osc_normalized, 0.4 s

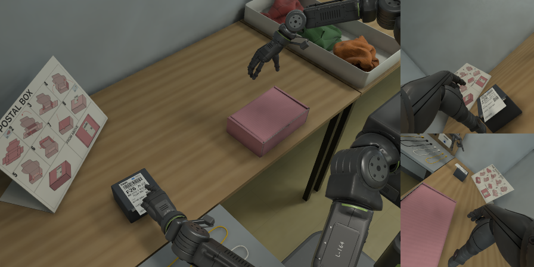R 583 -69 182, 0 0 -100, 27 96 0, 81, tips 13 -10 103, 18 89 104, 3 90 105, -10 90 102, -23 87 86. L 408 539 170, 58 -5 -81, -81 6 -58, 60, tips 13 10 103, 13 -89 104, 5 -36 65, -8 -33 58, -18 -32 53. Base. Camera -98 827 1076, 51 -44 -74, -65 -76 1

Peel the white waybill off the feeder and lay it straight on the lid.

[0.000, 0.000, 0.000, 0.000, 0.000, 0.000, -1.00, 0.000, 0.000, 0.000, 0.000, 0.000, 0.000, 0.000, 0.000, 0.000, 0.000, 0.000, 0.000, 0.000, 0.000, 0.000, -0.002, -0.005, -0.185, -0.021, -0.245, 0.000, 0.03, 0.000, -0.105, 0.005, -0.001, 0.077, 0.007, -0.001, 0.000, -0.006, -0.002, -0.008, -0.019, 0.002, -0.003, -0.009, 0.000, 0.000, 0.000]
